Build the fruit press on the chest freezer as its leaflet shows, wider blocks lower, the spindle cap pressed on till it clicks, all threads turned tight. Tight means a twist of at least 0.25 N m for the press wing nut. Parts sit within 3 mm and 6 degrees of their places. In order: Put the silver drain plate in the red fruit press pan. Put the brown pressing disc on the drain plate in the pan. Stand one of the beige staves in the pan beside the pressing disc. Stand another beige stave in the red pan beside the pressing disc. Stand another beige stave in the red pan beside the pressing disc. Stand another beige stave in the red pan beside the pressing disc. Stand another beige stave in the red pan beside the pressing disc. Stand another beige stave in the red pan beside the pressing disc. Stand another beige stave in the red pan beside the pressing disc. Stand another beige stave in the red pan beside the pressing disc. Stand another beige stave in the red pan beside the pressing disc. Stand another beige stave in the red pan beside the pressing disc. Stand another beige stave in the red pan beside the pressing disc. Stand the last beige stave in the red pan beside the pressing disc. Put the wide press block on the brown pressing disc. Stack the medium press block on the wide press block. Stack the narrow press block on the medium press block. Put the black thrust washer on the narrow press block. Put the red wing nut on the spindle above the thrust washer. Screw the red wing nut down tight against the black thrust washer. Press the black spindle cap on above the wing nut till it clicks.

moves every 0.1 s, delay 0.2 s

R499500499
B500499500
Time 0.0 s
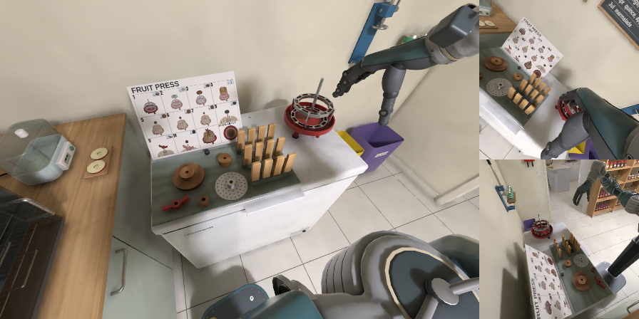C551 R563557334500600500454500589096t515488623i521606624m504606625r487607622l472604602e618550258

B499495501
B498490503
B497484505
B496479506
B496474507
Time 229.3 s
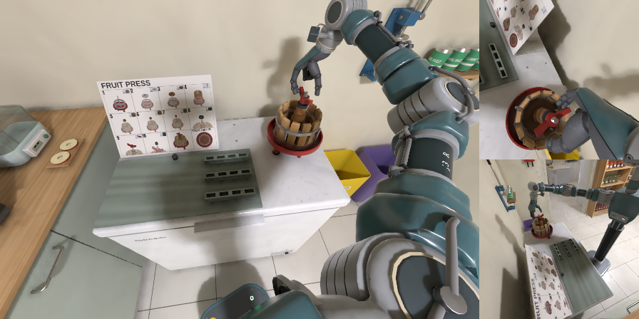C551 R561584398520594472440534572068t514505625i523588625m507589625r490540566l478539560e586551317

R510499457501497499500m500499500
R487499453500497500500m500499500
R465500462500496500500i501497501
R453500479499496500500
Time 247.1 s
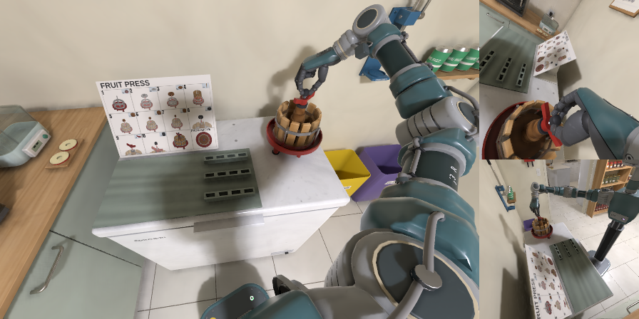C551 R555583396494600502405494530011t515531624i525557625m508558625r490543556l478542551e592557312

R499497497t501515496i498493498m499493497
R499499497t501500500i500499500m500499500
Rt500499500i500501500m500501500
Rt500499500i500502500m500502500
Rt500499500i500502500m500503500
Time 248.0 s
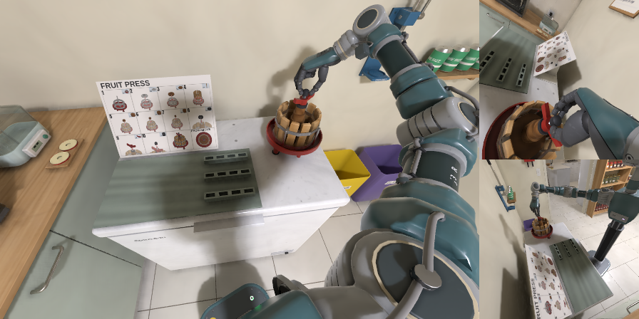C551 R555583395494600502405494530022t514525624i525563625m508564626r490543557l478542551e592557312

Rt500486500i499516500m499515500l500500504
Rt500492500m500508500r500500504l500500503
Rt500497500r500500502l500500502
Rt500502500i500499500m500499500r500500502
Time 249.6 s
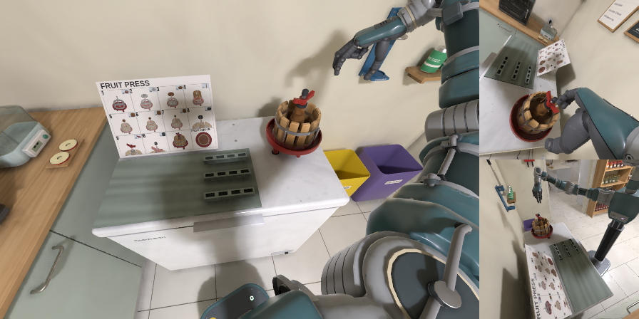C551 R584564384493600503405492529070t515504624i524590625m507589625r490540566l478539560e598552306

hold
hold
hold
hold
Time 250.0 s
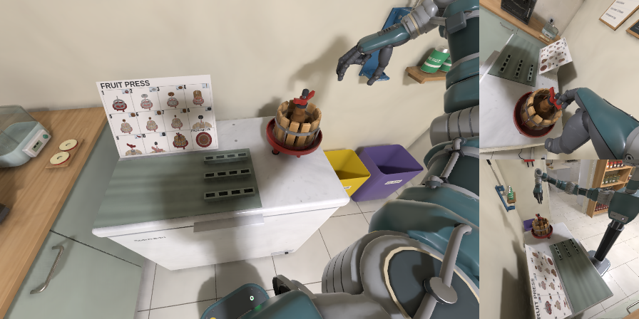C551 R585566383493600503405493529070t515504624i524590625m507589625r490540566l478539560e599552305

hold
hold
hold
hold
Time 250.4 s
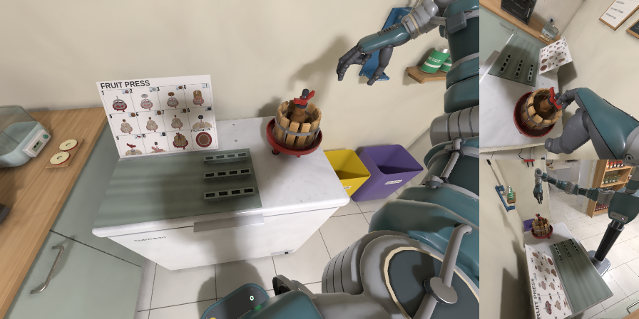C551 R585566383493600503405493529070t515504624i524590625m507589625r490540566l478539560e599552305

hold
hold
hold
hold
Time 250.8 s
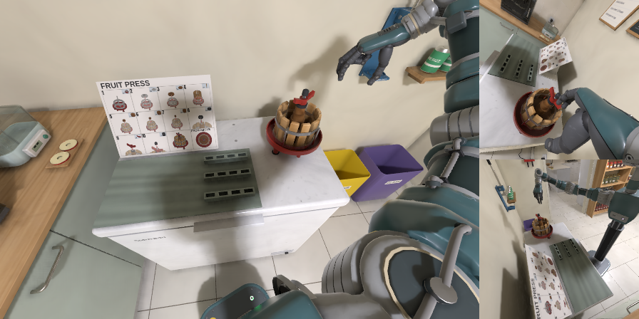C551 R585566383493600503405493529070t515504624i524590625m507589625r490540566l478539560e599552305

done
